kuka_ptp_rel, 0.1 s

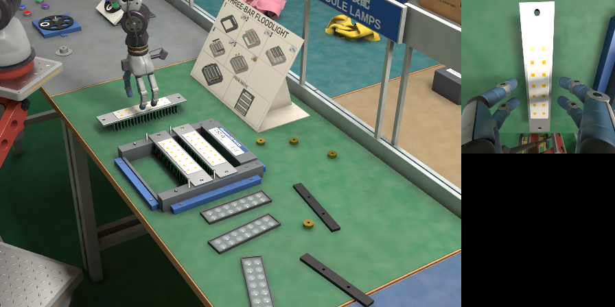R joints 67 36 133 0 11 57, 390 -359 74, 0 1 -100, -56 -83 0, 66, tips 18 -41 147, 18 41 147, -18 41 147, -18 -41 147. Torso joints 488. Base. Camera -1200 -1354 1128, 76 34 -56, 41 -91 0

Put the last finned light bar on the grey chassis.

PTP_REL {A1 0.00, A2 1.02, A3 -0.09, A4 0.01, A5 -0.95, A6 -0.02}
GRIP(66.7)
